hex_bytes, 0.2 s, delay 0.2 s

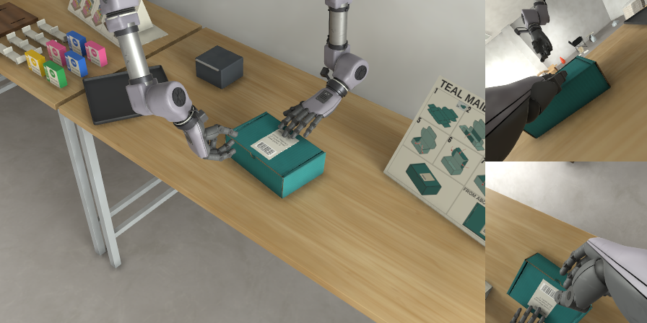R -28 936 1104, 80 38 46, -23 91 -35, 18, tips 14 23 124, 22 65 125, 5 48 127, -11 40 66, -27 38 59. L 183 1052 1297, -22 96 -18, 73 29 61, 27, tips 56 -104 74, 30 -143 97, 5 -148 108, -20 -143 100, -44 -122 86. Base. Camera 1915, 0 67 74, 100 0 0

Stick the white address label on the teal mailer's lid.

800800800800800800CDA8008008008008008008008008008008008008008008007FF737876800800800B9680080080080080080080079C79C800800800800800800800800800
